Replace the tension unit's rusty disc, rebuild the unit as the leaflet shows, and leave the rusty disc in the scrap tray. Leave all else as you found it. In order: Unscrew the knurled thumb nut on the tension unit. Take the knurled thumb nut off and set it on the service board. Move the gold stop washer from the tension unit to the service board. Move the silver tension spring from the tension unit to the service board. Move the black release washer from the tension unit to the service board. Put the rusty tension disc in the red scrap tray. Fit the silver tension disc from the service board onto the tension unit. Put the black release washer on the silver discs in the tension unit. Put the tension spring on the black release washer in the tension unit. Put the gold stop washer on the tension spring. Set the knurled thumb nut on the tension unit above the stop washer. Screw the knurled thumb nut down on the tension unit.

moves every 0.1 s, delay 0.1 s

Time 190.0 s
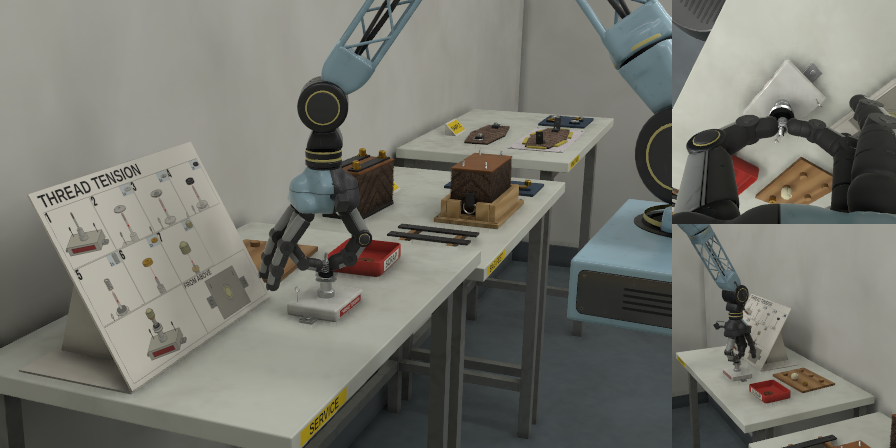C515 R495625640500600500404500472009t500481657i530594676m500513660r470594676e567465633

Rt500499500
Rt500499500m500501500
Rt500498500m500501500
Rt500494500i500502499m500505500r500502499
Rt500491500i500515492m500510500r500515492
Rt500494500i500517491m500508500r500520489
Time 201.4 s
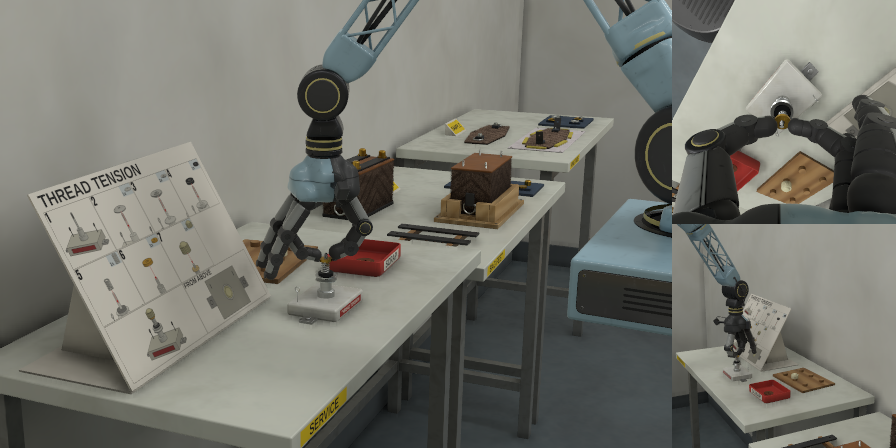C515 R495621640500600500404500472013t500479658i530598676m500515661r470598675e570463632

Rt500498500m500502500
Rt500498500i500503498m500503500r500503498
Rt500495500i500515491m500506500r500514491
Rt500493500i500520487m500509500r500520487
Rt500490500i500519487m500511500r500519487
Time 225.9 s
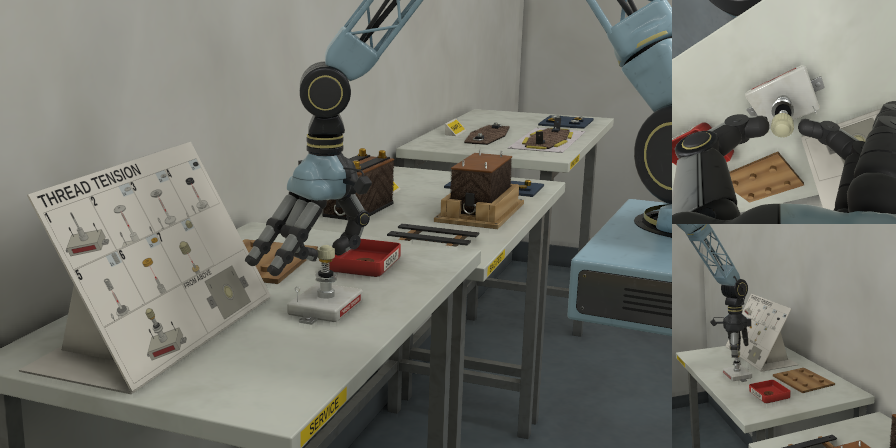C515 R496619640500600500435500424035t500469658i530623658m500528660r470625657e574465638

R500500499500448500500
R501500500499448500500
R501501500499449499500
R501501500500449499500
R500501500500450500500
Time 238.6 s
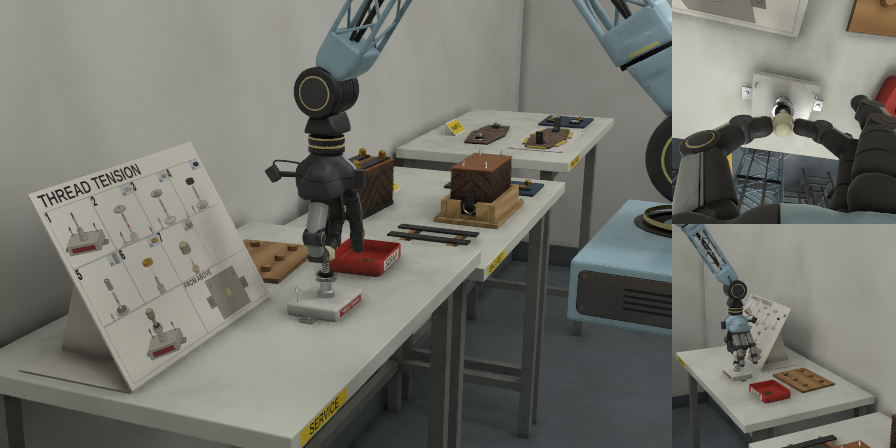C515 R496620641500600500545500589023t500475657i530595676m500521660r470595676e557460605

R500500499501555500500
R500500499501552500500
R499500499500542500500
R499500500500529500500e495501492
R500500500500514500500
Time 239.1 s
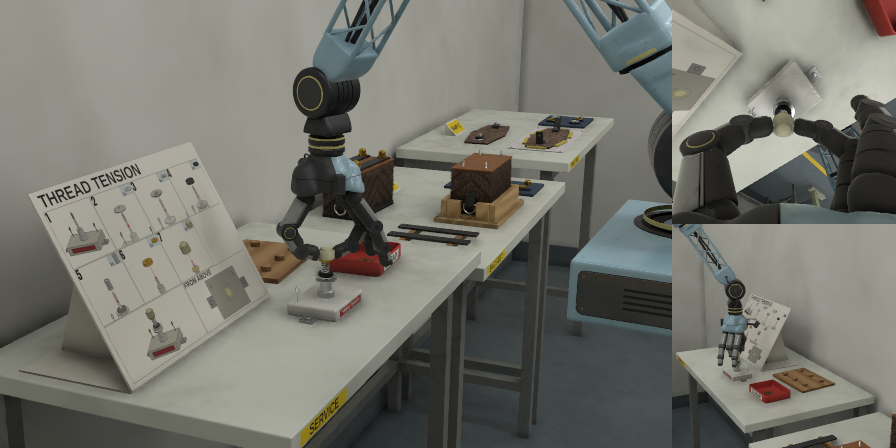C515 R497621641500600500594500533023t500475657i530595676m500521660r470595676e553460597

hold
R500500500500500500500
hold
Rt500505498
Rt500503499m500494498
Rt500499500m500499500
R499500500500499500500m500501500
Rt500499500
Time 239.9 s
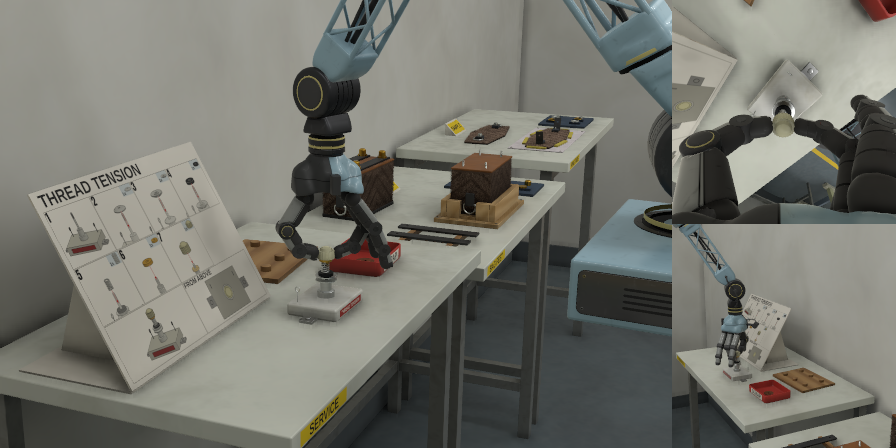C515 R497620641500600500597500526025t500474657i530595676m500522660r470595676e553460596

R500500500500494500500t500499500m500500499
R500500500500487500500t500498500m500501500
R500500500500474500500t500495500i500504498m500505500r500504498
R500500501500459499500t500494501i500515492m500506500r500516491
R500500501500448499500t500497500i500520488m500506499r500520489
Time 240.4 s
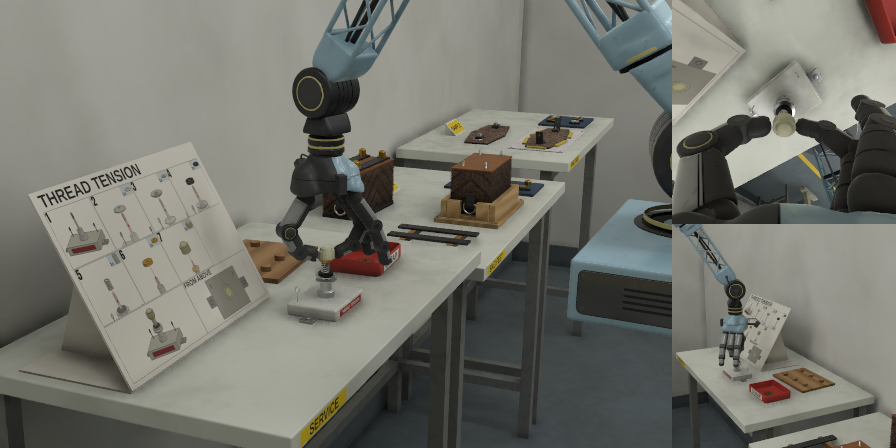C515 R496621641500600500582500558033t500470657i530600674m500527660r470599674e554460600

R500500501500445500500i500519488m500502500r500520488
R500500500500445500500t500501500i500515489r500515489
R500499500500445500500i500510493m500499500r500509492
R500500500499445500500i500507495m500499500r500506494
R500500500499445499500e513501526
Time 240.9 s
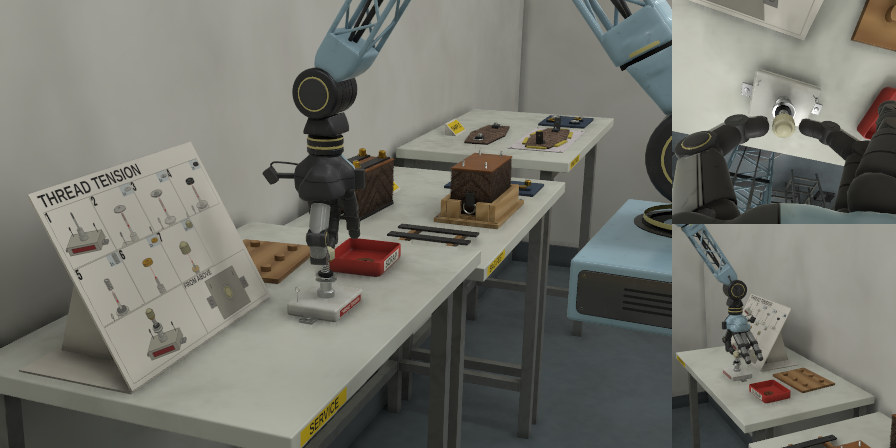C515 R496620641500600501507499600036t500469658i530622659m500529660r470621660e558459608

R500500500499445499500i500501499
R499499500500445500500i500501499r500502499
R500499500500445500500
R500500500499445500500
R500500500499446499500r500499501
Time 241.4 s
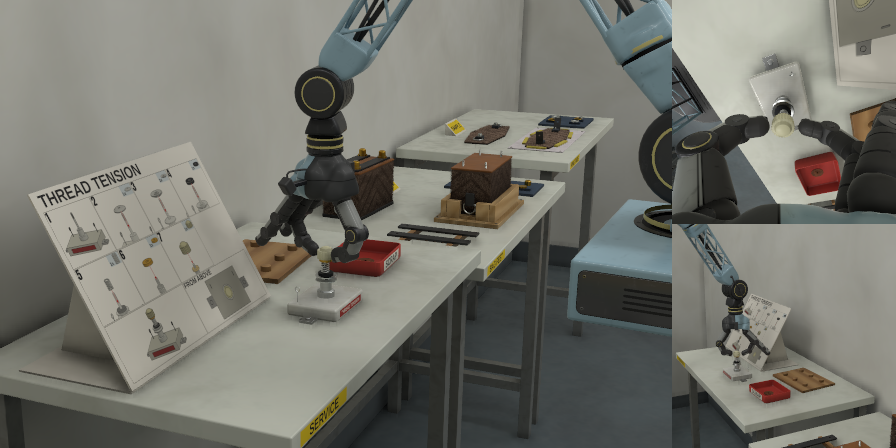C515 R496620640500600500415500553036t500470658i530623659m500528660r470626656e565460621

R500500500499446499500
R500500499500445500500e512505525
R500500499500445500500
R501500500499446500500
R501500499499447499500
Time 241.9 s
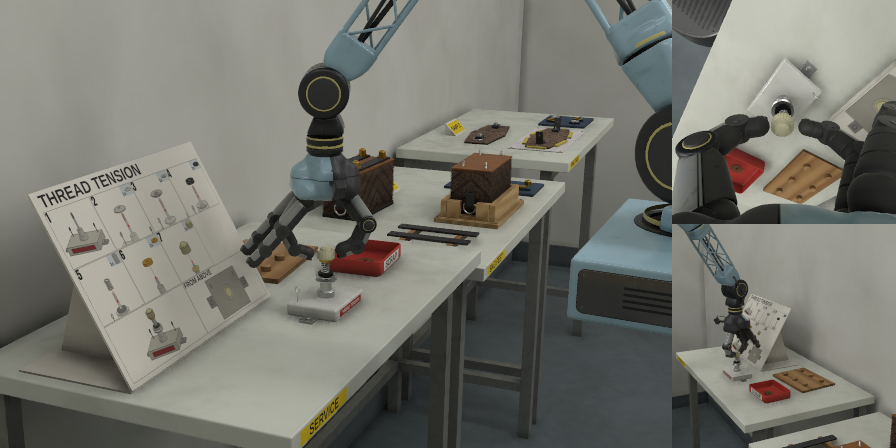C515 R496620640500600500405500469036t500470658i530623659m500528660r470625657e570462631

R500500499500448499500
R500500500500448499500
R500501499499448499500e513513527
R501501500499448500500
R501500500499448500500
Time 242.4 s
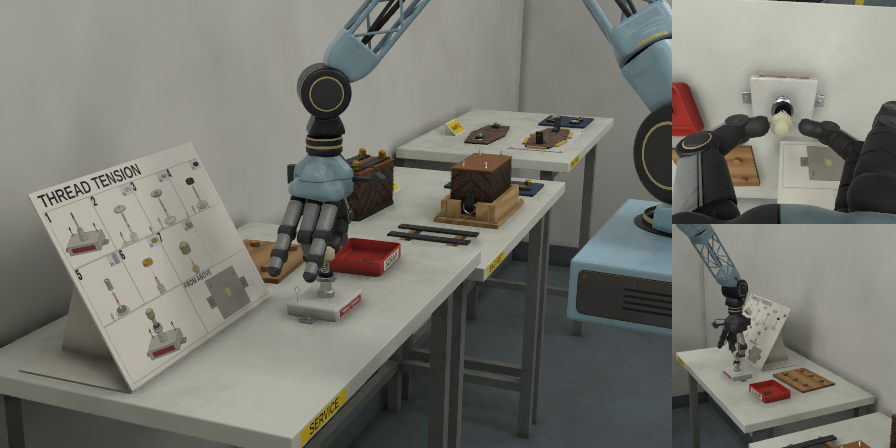C515 R496620640500600500477500403036t500470658i530623659m500528660r470625657e577469646

R501499500500449500500
R500501500500450499500e511516526
R500501500500450499500
R500501500499451499500
R500500500499459500500
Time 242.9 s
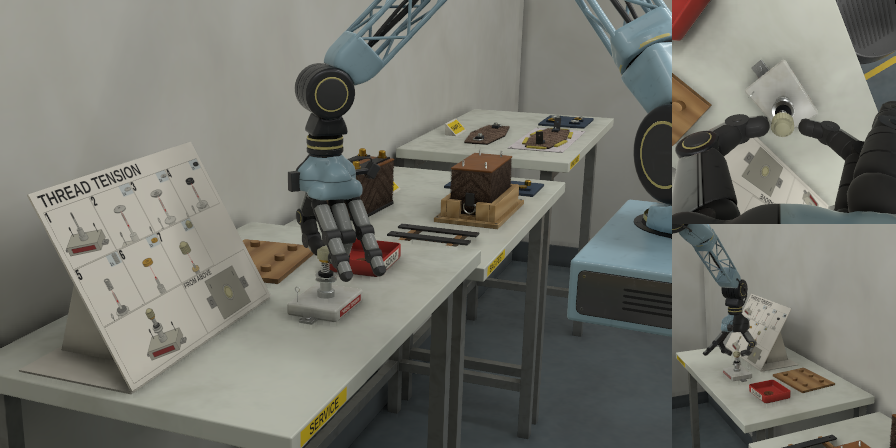C515 R496620640500600500562500422036t500470658i530623659m500528660r470625657e582476658

R500500501500470500500
R501500500500484500500
R500500499500494500500
hold
R500500500
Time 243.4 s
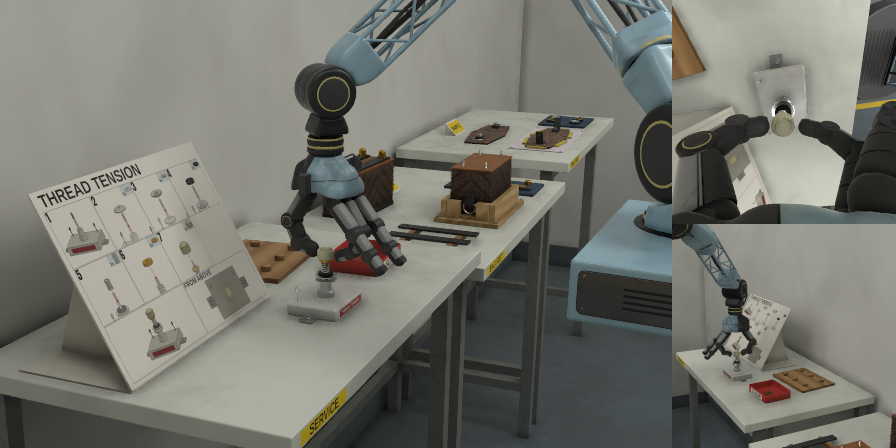C515 R496620640500600500582500443036t500470658i530623659m500528660r470625657e584479662

hold
Rt500503500m500497500
Rt500505500m500495500
Rm500495500
R500500500500501500500t500504500m500495500
Rt500498500m500495500
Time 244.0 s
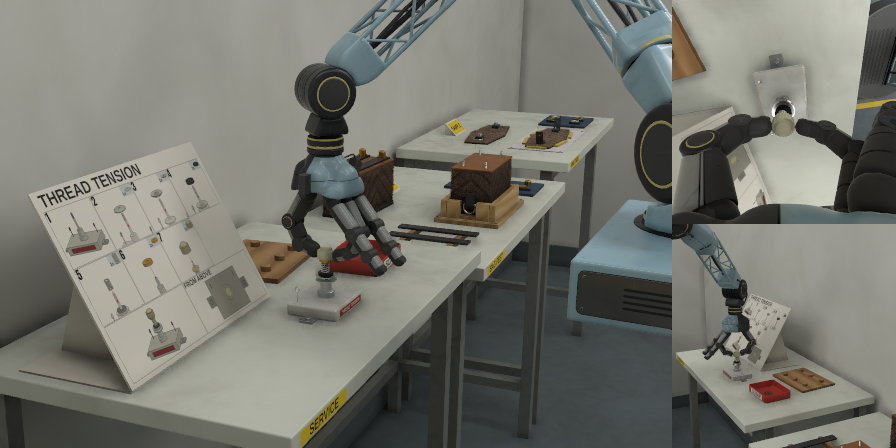C515 R496620640500600500581500442027t500473658i530623659m500523660r470625657e584479662

R500501500500501500500m500499500
R501501500500504500500t500501499i500501499m500497498r500499501
R500500500500511500500t500505498i500497502m500493496r500495504
R500499500500523500500i500492506m500492496r500491508
R499499500500536500500t500504498i500491507m500494497e493488485
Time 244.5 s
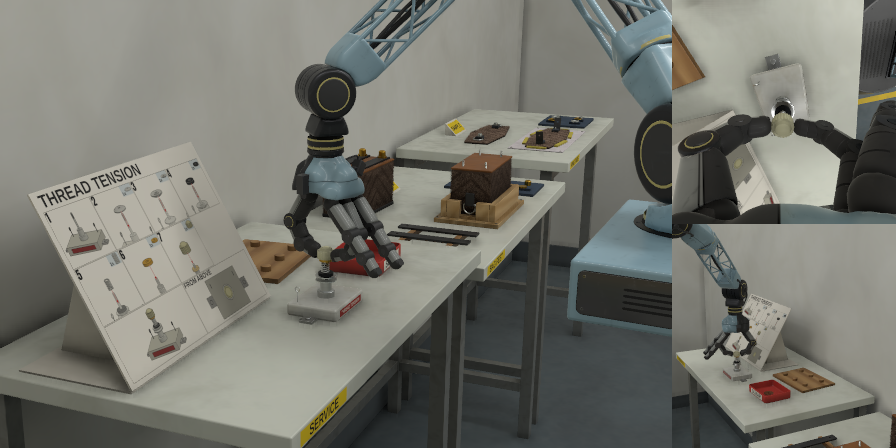C515 R496620640500600500575500433025t500473658i530619662m500521659r470622660e584478661

R499499500501546501500t500504498i500494505m500493497r500492506
R500499500501550501500t500505498i500497502m500492497r500492506
R500499499501550501500t500505498m500490496r500492506
R500499500500551500500i500499501m500491496r500492505e490487479
R500499500500552500500t500508497i500497502m500489496r500495503
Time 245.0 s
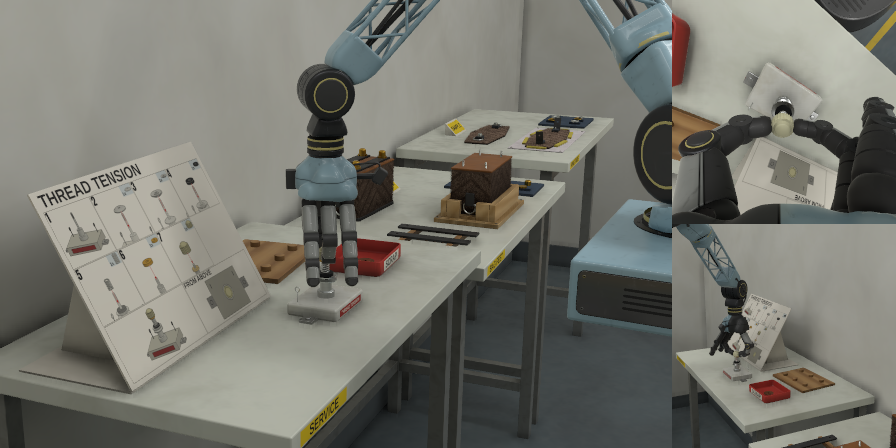C515 R496620640500600500493500400023t500474658i530609670m500520659r470609670e578469648

R500499500500552500500i500496502r500498501
R500499500500552501500i500498501r500496502
R500499500501552501500i500498501
R500499500501552500500i500496502r500496502
R500499500500553500500r500496502
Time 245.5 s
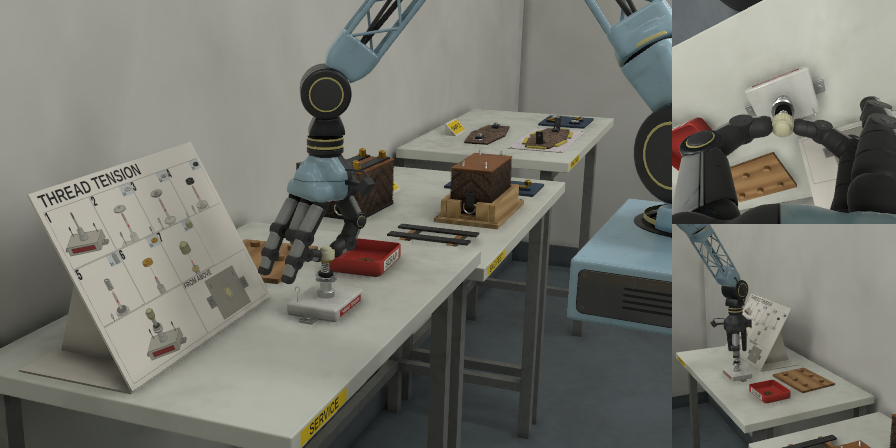C515 R496620640500600500416500446023t500474658i530605672m500520660r470603673e572464635

R500499500500554501500
R501499500501555501500i500496502r500496502
R500500500501555500500e489495479
R500500500500555500500
R501500500500555500500i500497501r500497501
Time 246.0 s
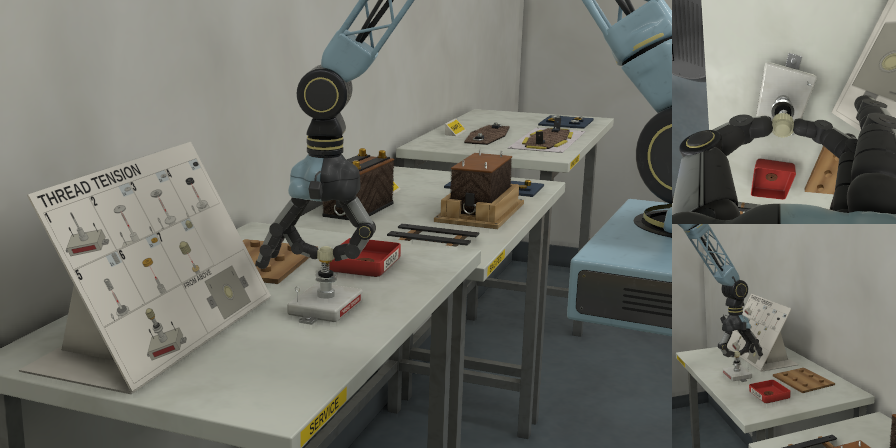C515 R496620641500600500404500530023t500474658i530599675m500520660r470598675e567461626

R501500500500555500500
R500500500500555500500
R500500500500555500500i500497501r500498501
R500500500501555500500
R500500500501555500500
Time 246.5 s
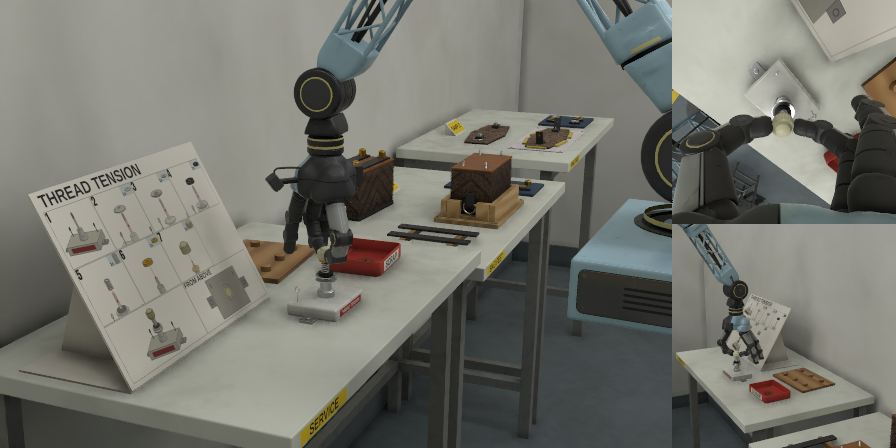C515 R496621641500600500481500598023t500474658i530595676m500520660r470595676e561460613

R500500500501555500500
R500500500500555500500
R500500499500555500500
R500500499500555500500
R500500499501554500500e490502480
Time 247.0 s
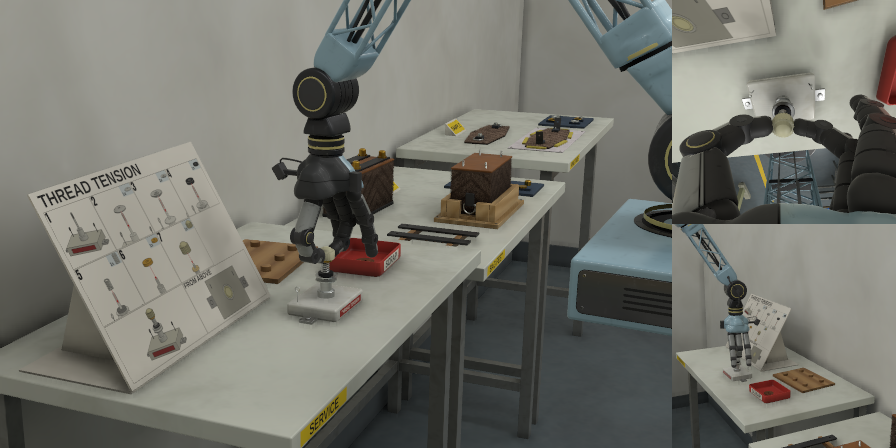C515 R497621641500600500571500571023t500475658i530594676m500521660r470594677e555460602

R499500500501546500500
R499500500500535500500
R499500500500520500500
R500500499500508500500
hold
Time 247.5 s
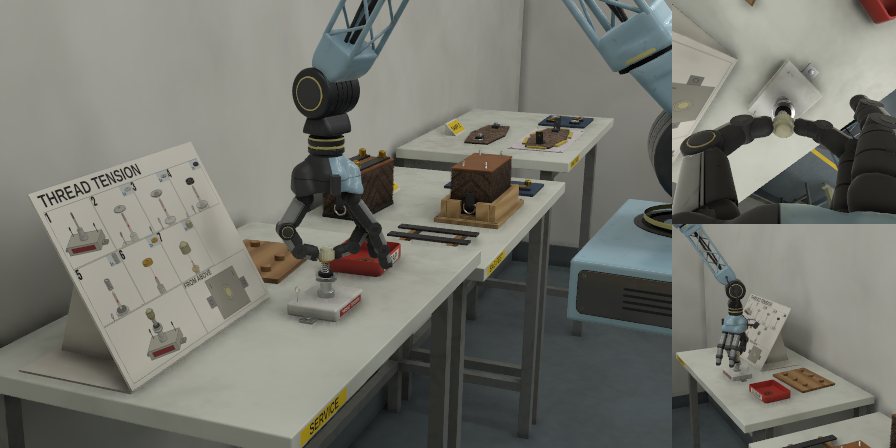C515 R497621641500600500597500526023t500475658i530594676m500521660r470594677e552460596

hold
Rt500504498m500492496
Rt500501499m500498499
Rt500499500m500500501
Rm500501500
Rt500499500
Rt500499500m500500499
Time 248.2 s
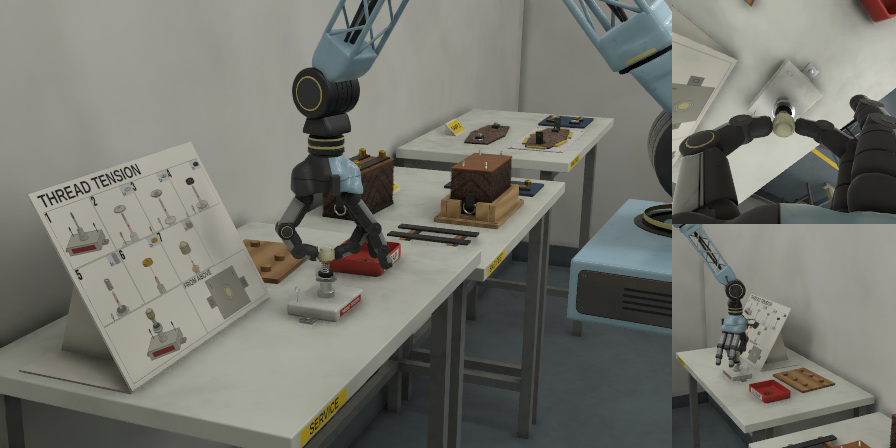C515 R496621641500600500597500526026t500474658i530594676m500523661r470594677e552460596

Rt500496500m500503499
Rt500491500i500513494m500508499r500513493
Rt500489501i500520489m500513499r500519490
Rt500491502i500520488m500510501r500523486
Ri500515490m500506502r500515489
Rt500498501i500512491
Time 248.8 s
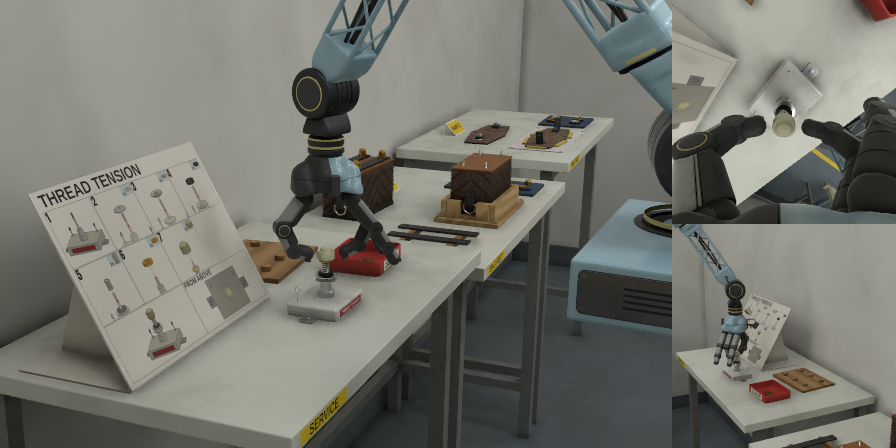C515 R496621641500600500597500526048t500464659i530613666m500535660r470615665e552460596

R500499500i500509493m500500501r500505496
R500495500r500505496
R500490500
R500484500i500502498r500505495
R501480500501500501500r500505495
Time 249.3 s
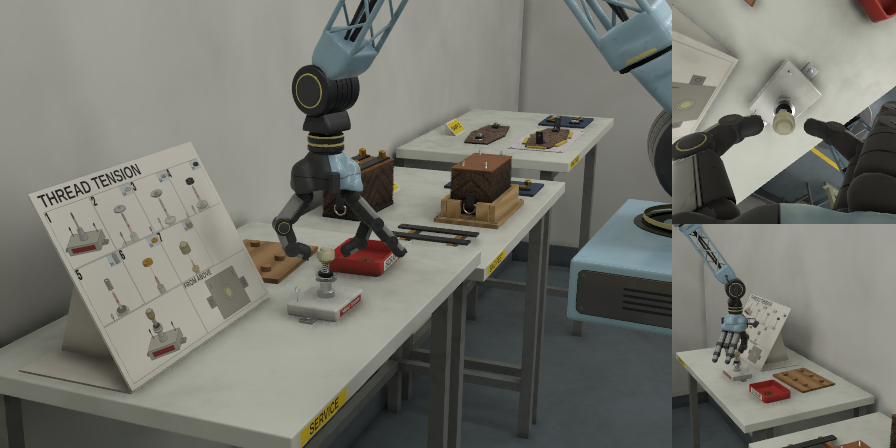C515 R496619641500600500597500526050t500462660i530623659m500536662r470619662e553460596

R501478500502497503500
R502478499503494506500i500503497
R503478498506490510500i500503497
R505478498508488512500
R506479497509487513500
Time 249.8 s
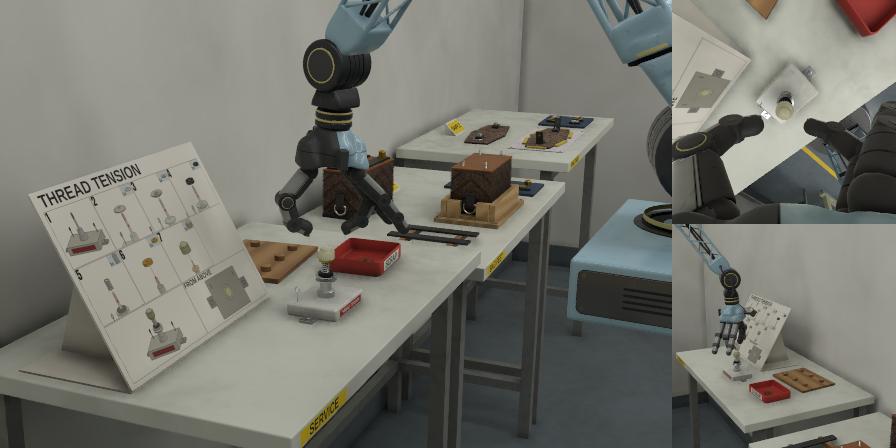C515 R497609641492600504594506534050t500463660i530623659m500535662r470624657e564452592

R505480497510487513500
R506481497510488512500
R506480496511488512500
R506480496511489511500
R506481497510490509500
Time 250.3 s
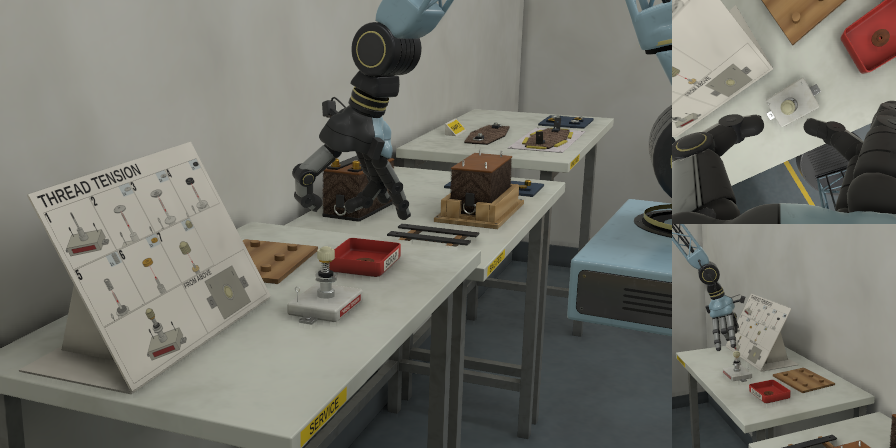C515 R499598639468593517581518556050t500463660i530622659m500535662r470624657e584444590

R505485497507493507500
R503490498504496504500
R501496500502499502500
R500499499
hold
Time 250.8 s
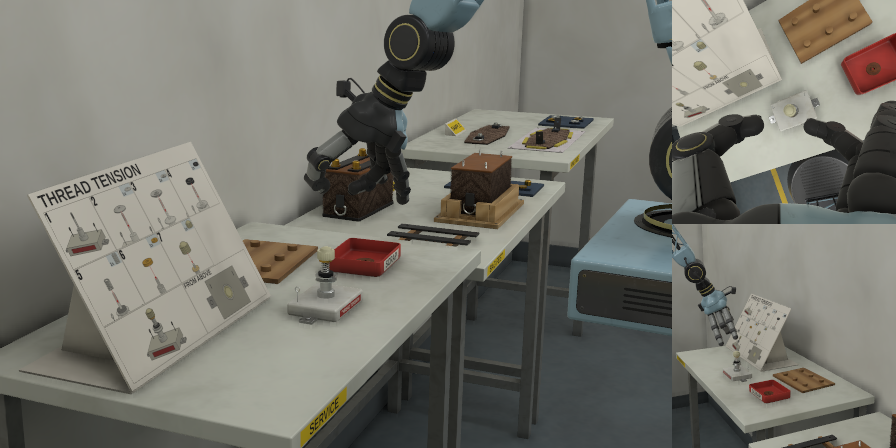C515 R501591638456587523572519566050t500463660i530622659m500535662r470624657e595440588

hold
hold
hold
hold
hold
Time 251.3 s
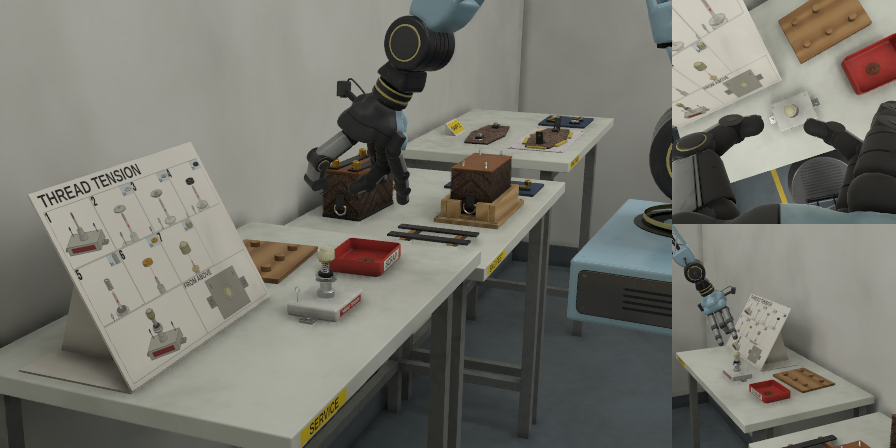C515 R501591638456587523572519566050t500463660i530622659m500535662r470624657e595440588

hold
hold
hold
hold
hold
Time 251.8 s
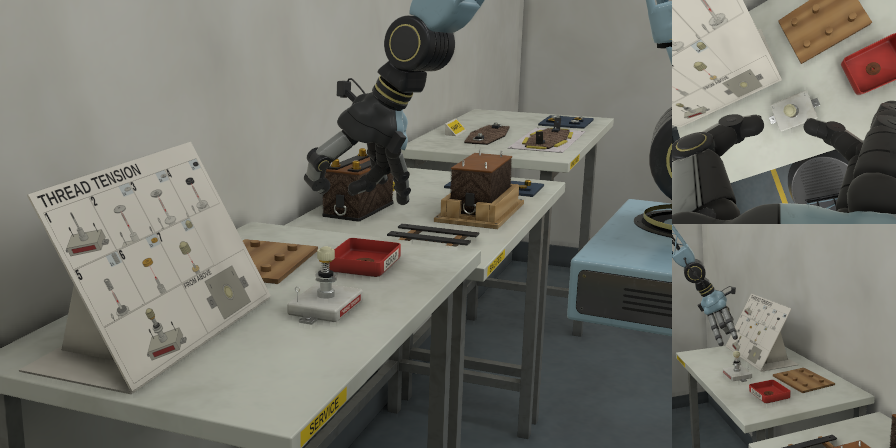C515 R501591638456587523572519566050t500463660i530622659m500535662r470624657e595440588

done
